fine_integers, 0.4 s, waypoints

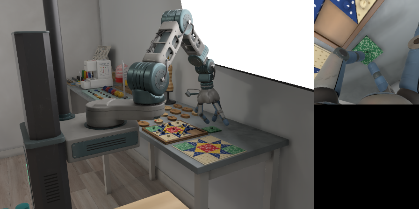R 598 53 57, 14 -1 -99, 99 -7 14, 16, tips 0 -18 157, 124 0 138, 0 17 157, -124 0 138. Base. Camera -245 -963 465, 46 85 -24, 87 -48 -3
59791,5301,5746,22250,20677,1408,1649,0,-1807,15740,12365,0,13849,0,1742,15715,-12395,0,13821,0,0,0

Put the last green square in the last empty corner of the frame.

59468,5366,5725,22702,21279,476,1695,0,-1820,15808,12351,0,13848,0,1750,15704,-12434,0,13812,4,1,4
